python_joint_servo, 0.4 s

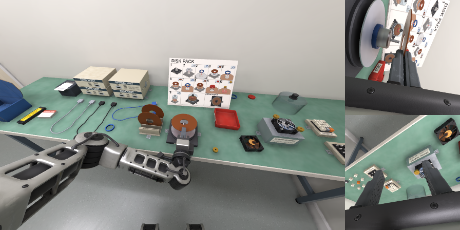R joints 79 126 -65 125 -84 84 -149, 235 -513 304, 26 -14 -96, 48 88 0, 64. L joints 53 7 -113 94 -35 -92 20, 443 -53 98, 99 -14 -10, 10 -1 100, 1. Torso joints 462. Base. Head 0 46. Camera 121 0 534, 70 0 -72, 0 -100 0
right.servo_j([1.374, 2.191, -1.130, 2.182, -1.464, 1.472, -2.607])
right.gripper.move(0.064)
left.servo_j([0.923, 0.123, -1.975, 1.647, -0.610, -1.612, 0.352])
left.gripper.move(0.001)
torso.move(0.462)
base.move(0.000, 0.000, 0.000)
head.move(0.000, 0.797)

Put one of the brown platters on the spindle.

left.servo_j([0.894, 0.111, -1.988, 1.589, -0.634, -1.595, 0.381])
left.gripper.move(0.000)
